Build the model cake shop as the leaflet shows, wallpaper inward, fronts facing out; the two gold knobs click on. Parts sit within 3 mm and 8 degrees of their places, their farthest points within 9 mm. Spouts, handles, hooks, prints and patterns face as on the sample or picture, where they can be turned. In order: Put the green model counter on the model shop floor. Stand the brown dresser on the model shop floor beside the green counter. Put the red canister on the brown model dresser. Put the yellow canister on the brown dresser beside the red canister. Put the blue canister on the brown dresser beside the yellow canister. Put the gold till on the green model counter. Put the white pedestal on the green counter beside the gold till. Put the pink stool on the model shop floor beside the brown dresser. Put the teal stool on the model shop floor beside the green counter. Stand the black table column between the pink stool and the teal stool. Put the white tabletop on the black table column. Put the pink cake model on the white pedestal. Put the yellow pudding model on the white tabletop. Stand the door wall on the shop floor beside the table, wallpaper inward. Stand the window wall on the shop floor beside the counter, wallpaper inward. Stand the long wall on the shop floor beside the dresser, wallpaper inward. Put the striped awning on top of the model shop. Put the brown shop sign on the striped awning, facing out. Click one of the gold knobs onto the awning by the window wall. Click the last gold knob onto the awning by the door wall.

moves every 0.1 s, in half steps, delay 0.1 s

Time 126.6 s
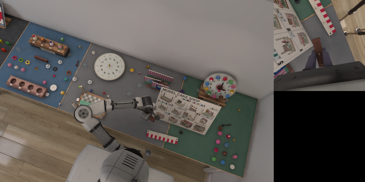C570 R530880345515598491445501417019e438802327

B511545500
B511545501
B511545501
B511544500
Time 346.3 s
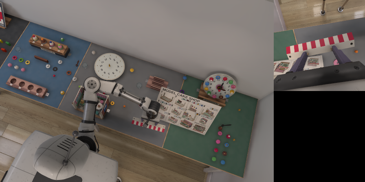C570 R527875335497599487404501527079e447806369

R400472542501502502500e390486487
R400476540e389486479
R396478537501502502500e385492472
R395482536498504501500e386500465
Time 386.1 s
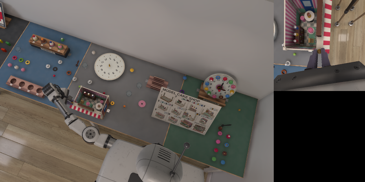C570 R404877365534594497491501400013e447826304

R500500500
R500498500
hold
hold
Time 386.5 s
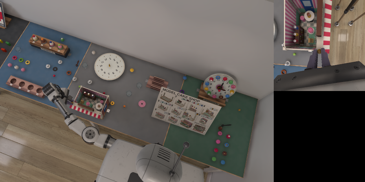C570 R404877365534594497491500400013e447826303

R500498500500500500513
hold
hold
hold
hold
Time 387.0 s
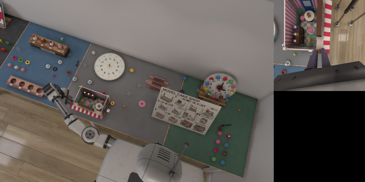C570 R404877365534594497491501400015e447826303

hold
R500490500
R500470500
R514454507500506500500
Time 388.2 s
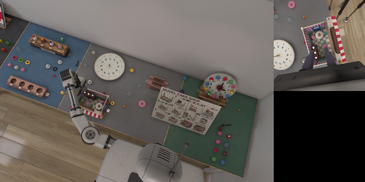C570 R431859376529595487459500409032e448813301

R603484534501536502500e517464523
R603486532502538499500e519470531
R604486532502538499500e518484534
R604488532502538499500e519490537
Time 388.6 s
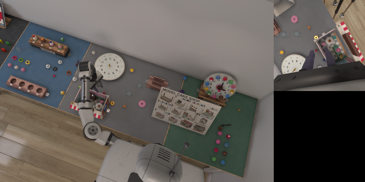C570 R453856383524595480436500423032e451807306

R605488529501538502500e523492545
R604492525501538502500e524492544
R604492525502538499500e527492545
R603492523502538499500e530492546
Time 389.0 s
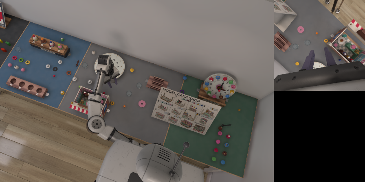C570 R475854389516596475417499444032e456805315

R602492522502540499500e532494547
R601494520503540501500
R600496518503538501500
R601496515502538499500
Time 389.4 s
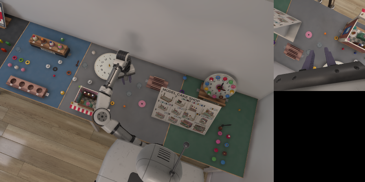C570 R496852393508596473405500470032e463804325

R601496514502538499500e546496552
R598496513502538499500e549492550
R597498511502538499500e551496549
R598498508502538499500e553500548
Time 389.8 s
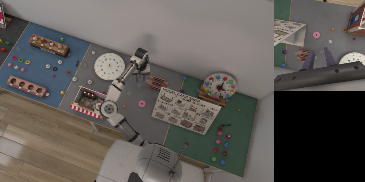C570 R517851396501596473400500497032e472803335

R598498508502540499500e556500547
R597498506502540499500e559498543
R596500503502538499500e560500541
R595502501502538499500e561502538
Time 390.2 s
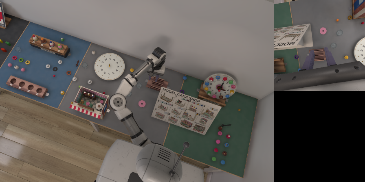C570 R538851398493597475403500526032e484803345

R594502499502538499500e562502535
R593502497502538499500e566502534
R592502495502538499500e566502529
R592502495502540499500e567504527
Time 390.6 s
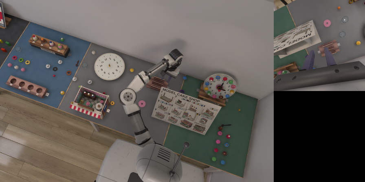C570 R557851398487597478414500551032e497803353

R593502493501540497500e568504524
R592504489501538497500e569504521
R591504487503538497500e567504518
R591504487504538498500e570504514
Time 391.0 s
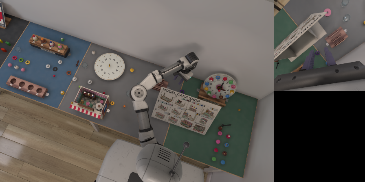C570 R577852397483597484432500574032e512804358

R590506485502538499500e571506512
R588508482501538497500e570506510
R588508480501540497500e569506506
R589508477501540497500e572506503
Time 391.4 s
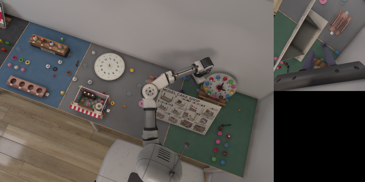C570 R596853394480597490455500589032e527805361

R589510477501538497500e572508500
R588514475501538497500e572510498
R586514472501538497500e573508496
R587516469501538497500e571510492
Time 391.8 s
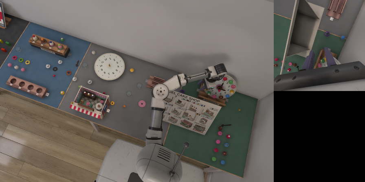C570 R614855389479598496482500598032e542807361

R586518467501540497500e572510489
R580524468499538498500
R572528470499532498500
R555530477501524497500
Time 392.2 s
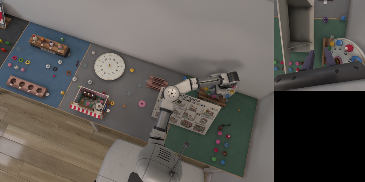C570 R632859382480598502511500599032e557809359

R536530483501516497500
R518524492500510500500
R507512497
hold
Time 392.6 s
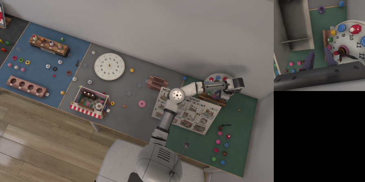C570 R640865379481598504524500597032e564813358

hold
R498500501
B500496500
B500488500
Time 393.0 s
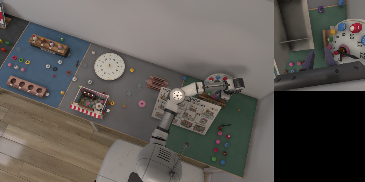C570 R640865379481598504524500597032e564813358

B499479500
B499472500
B499467500
B499463500
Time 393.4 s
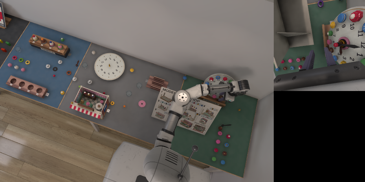C570 R649865375482598504524500597032e571813355

B499461500
B499461500
B498463500
B498468500
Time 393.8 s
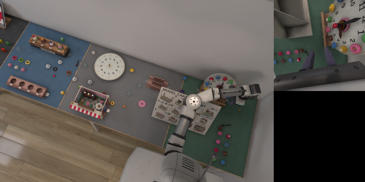C570 R664865370481598504524500597032e586813349

B499474500
B500482500
B500490500
hold
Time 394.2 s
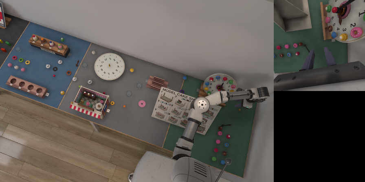C570 R674865366481598504524500597032e597813345

hold
hold
hold
hold
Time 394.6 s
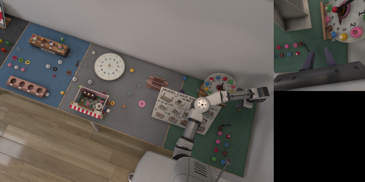C570 R674865366482598504524500597032e597813345

hold
hold
R512514501500504500500
R525528502500510500500
R538544502500516500500
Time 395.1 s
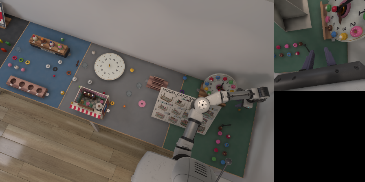C570 R674866366482598505525500597032e598814345

R547554503499518498500
R555564506499522498500
R560572506499524498500
R562576505501524497500e563536469
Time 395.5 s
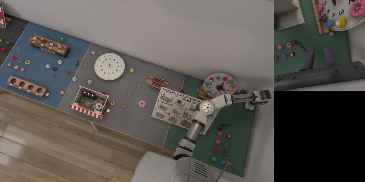C570 R684877367483598506537501593032e607821342

R559576504501522497500
R553568505501520497500
R543562502502518499500
R530550504502512499500
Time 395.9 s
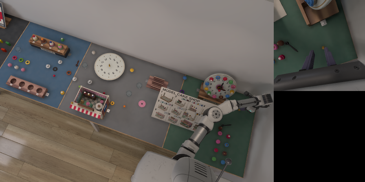C570 R696892368485599508552501586032e620829334

R518536501500508500500
R507520501
hold
hold
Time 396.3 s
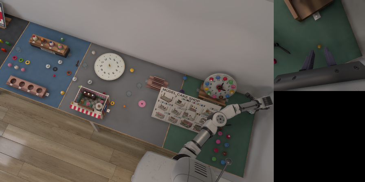C570 R701901368485599509557501582032e626834329

hold
Re497488503
R501498502501500497500
Re502466499
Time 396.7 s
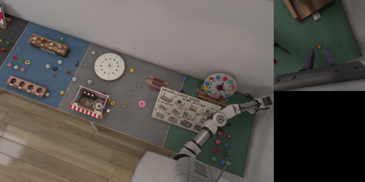C570 R701901368486599509557501582032e626834329

R501496502
Re509464491
R503498501
R503498501
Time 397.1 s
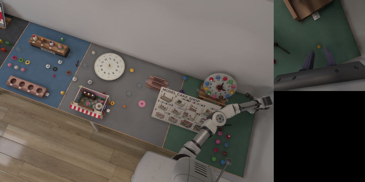C570 R701900368487599510557500582032e625834330

Re506462493
R502498499
Re505462496
R502498499e534390458
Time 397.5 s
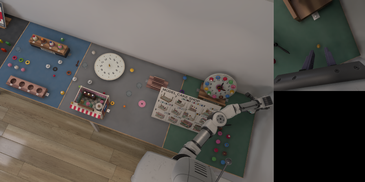C570 R701900368487599510557500582032e626834329

Re538388454
R497494512503496497500
hold
hold
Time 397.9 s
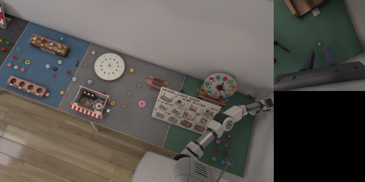C570 R701901367486599510558500581032e630823325

hold
R496516500499500503500
R489528500e496522511
R487538501499500503500e491530513
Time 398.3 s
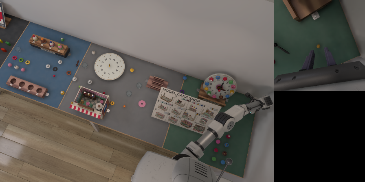C570 R700902368486599509557501582032e631820324

R488542503e489532514
R493538503e495530509
R495530502e501524506
R496520502e500516504
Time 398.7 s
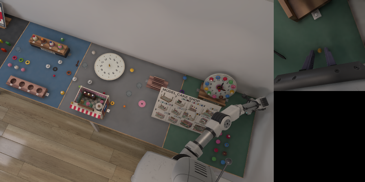C570 R698910369485598509557501582032e629826326

R496514502e498512505
Re498510501
R500504500
hold
